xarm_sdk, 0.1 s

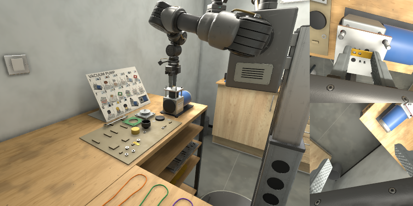R 338 -303 532, 0 1 -100, 53 85 1, 110. L 486 -47 188, 0 0 -100, -4 -100 0, 35. Base. Camera -8 886 444, 53 -78 -34, -83 -56 0
right.set_servo_cartesian([337.9, -303.3, 531.6, 179.6, 0.0, 148.1])
right.set_gripper_position(850)
left.set_servo_cartesian([486.1, -47.5, 187.6, -180.0, 0.0, -2.1])
left.set_gripper_position(271)
base.move(0.0, 0.0, 0.0)

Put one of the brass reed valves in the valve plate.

right.set_servo_cartesian([337.7, -302.1, 532.0, 179.7, 0.1, 148.1])
left.set_servo_cartesian([486.5, -46.3, 184.5, -179.8, -0.3, -2.1])
left.set_gripper_position(233)
